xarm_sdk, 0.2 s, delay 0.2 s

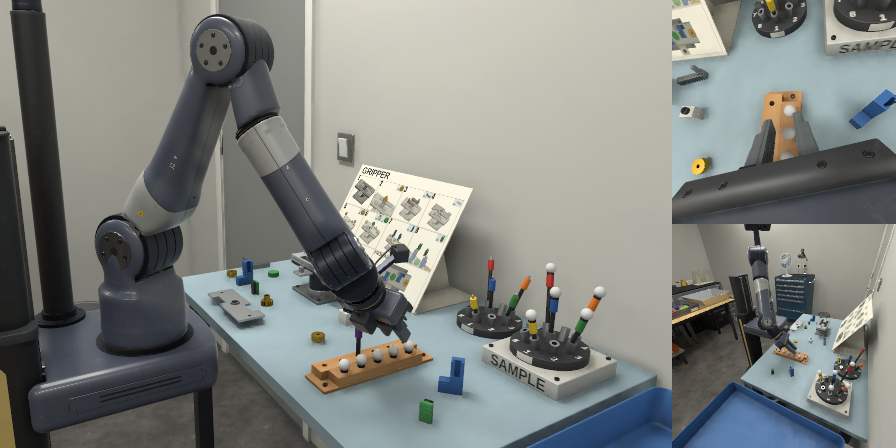R 417 -257 70, 65 20 -73, 28 -96 -1, 26. Base. Camera -155 -959 480, 52 82 -24, 85 -53 2
arm.set_servo_cartesian([417.2, -256.8, 69.9, -179.3, -43.2, 15.9])
arm.set_gripper_position(198)
base.move(0.0, 0.0, 0.0)

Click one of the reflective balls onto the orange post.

arm.set_servo_cartesian([415.4, -256.8, 63.5, -179.2, -43.0, 15.9])
base.move(0.2, 0.1, 0.0)
